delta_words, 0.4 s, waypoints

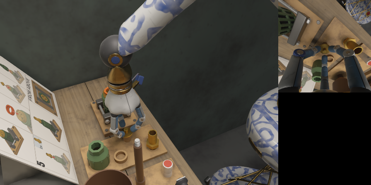R -63 517 477, 0 100 1, 49 1 -87, 24, tips 0 -20 147, 18 10 147, -17 10 147. Base. Camera 580, -3 63 78, 100 5 0

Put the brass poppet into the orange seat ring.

R down 4 tipaway 0 close 6t500504500i496498500m503499500 B500500500
